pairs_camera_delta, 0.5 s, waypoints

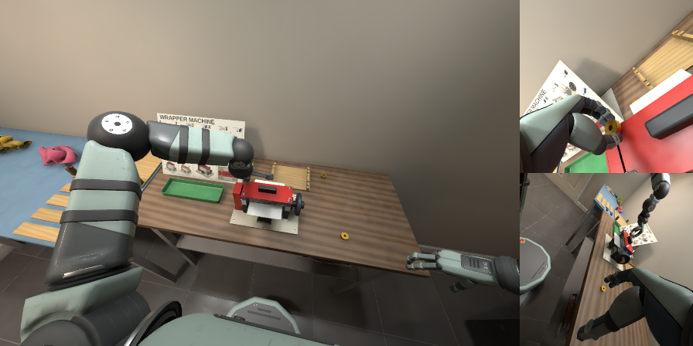R 430 258 434, 0 66 75, -81 -44 38, 79, tips 13 -7 104, 20 85 106, 5 85 105, -9 34 55. L -50 23 676, -1 66 75, 8 75 -65, 19, tips 13 -22 104, 20 -54 105, 4 -55 105, -8 -36 47. Base. Camera 685, 0 -66 -75

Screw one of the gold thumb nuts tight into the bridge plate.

R: position x=+0 y=+0 z=+0 rotation rx=+0.0 ry=-0.2 rz=-0.2 grip=+1 thumb thumb_x=+0 thumb_y=+0 thumb_z=+0 index index_x=-1 index_y=+0 index_z=+0 middle middle_x=+0 middle_y=+1 middle_z=+0 ring ring_x=+0 ring_y=+0 ring_z=+0 | L: position x=+0 y=+4 z=+4 rotation rx=+0.0 ry=+5.3 rz=+6.2 grip=-14 thumb thumb_x=+1 thumb_y=-18 thumb_z=-6 index index_x=-1 index_y=+8 index_z=-2 middle middle_x=+0 middle_y=+9 middle_z=-3 ring ring_x=+0 ring_y=+1 ring_z=+1 | base forward=+0 left=+0 turn_left=+0.0
